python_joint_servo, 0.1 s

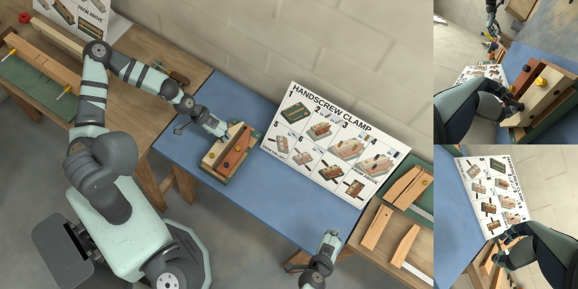R joints 116 96 61 118 27 9 -110, 501 -383 998, 47 -10 -88, 79 50 36, 29, tips 12 19 104, 20 60 105, 5 61 105, -8 34 55. L joints 117 54 52 124 21 4 -96, 463 110 967, 25 -8 -97, -37 91 -17, 12, tips 13 -26 104, 20 -50 105, 5 -51 105, -8 -36 48. Torso joints 750. Base. Camera 96 -344 2215, 25 32 -91, 80 -61 0
right.servo_j([2.021, 1.670, 1.058, 2.052, 0.464, 0.153, -1.928])
right.gripper.move(0.029)
right.move_thumb(0.012, 0.019, 0.104)
right.move_index(0.020, 0.060, 0.105)
right.move_middle(0.005, 0.061, 0.105)
right.move_ring(-0.008, 0.034, 0.055)
left.servo_j([2.040, 0.937, 0.903, 2.157, 0.367, 0.076, -1.668])
left.gripper.move(0.012)
left.move_thumb(0.013, -0.026, 0.104)
left.move_index(0.020, -0.050, 0.105)
left.move_middle(0.005, -0.051, 0.105)
left.move_ring(-0.008, -0.036, 0.048)
torso.move(0.750)
base.move(0.000, 0.000, 0.000)

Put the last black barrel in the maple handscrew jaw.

right.servo_j([2.021, 1.667, 1.057, 2.050, 0.462, 0.152, -1.928])
right.move_thumb(0.013, 0.019, 0.104)
right.move_ring(-0.008, 0.034, 0.056)
left.servo_j([2.054, 0.886, 0.909, 2.097, 0.416, -0.011, -1.599])
left.gripper.move(0.000)
left.move_thumb(0.012, -0.032, 0.103)
left.move_index(0.020, -0.048, 0.104)
left.move_middle(0.006, -0.047, 0.104)
